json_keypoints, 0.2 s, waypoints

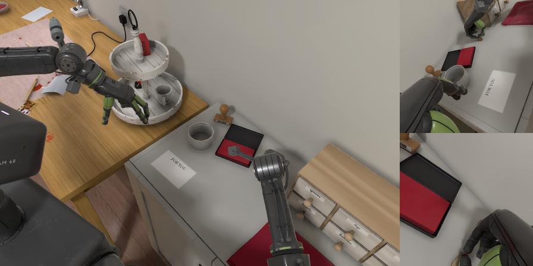R 573 -235 857, 2 5 -100, 100 7 2, 0, tips 17 35 106, 19 54 108, 6 43 69, -9 41 61, -21 40 56. L 416 167 1006, -14 -11 -98, -63 78 0, 96, tips 15 13 123, 24 -106 124, 7 -106 125, -10 -40 66, -21 -39 60. Camera 29 -353 1667, 54 36 -76, 55 -83 0
{"right": {"points": [570.7, -240.2, 976.6, 562.8, -235.2, 856.6, 582.8, -233.9, 857.0], "thumb": [17.4, 34.7, 106.1], "index": [18.8, 54.1, 108.1], "middle": [6.0, 43.2, 68.9], "ring": [-9.5, 41.0, 61.4], "little": [-21.3, 40.3, 55.7]}, "left": {"points": [432.4, 180.4, 1123.7, 379.6, 212.2, 1005.5, 452.5, 121.9, 1005.6], "thumb": [14.7, 12.5, 122.9], "index": [23.9, -105.6, 124.4], "middle": [6.6, -106.3, 125.4], "ring": [-9.7, -40.4, 65.8], "little": [-21.1, -39.4, 59.7]}}

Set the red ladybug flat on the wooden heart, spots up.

{"right": {"points": [568.3, -242.4, 971.1, 560.3, -237.4, 851.0, 580.2, -236.1, 851.4], "thumb": [17.3, 36.4, 105.1], "index": [19.0, 52.2, 106.8], "middle": [5.9, 43.3, 69.4], "ring": [-9.5, 41.1, 61.6], "little": [-20.6, 40.2, 56.1]}, "left": {"points": [432.4, 180.5, 1123.6, 379.6, 212.3, 1005.4, 452.5, 122.0, 1005.5], "thumb": [14.8, 12.1, 122.8], "index": [23.8, -104.9, 124.5], "middle": [6.5, -106.9, 125.4], "ring": [-9.8, -40.3, 65.0], "little": [-21.7, -39.4, 59.2]}}
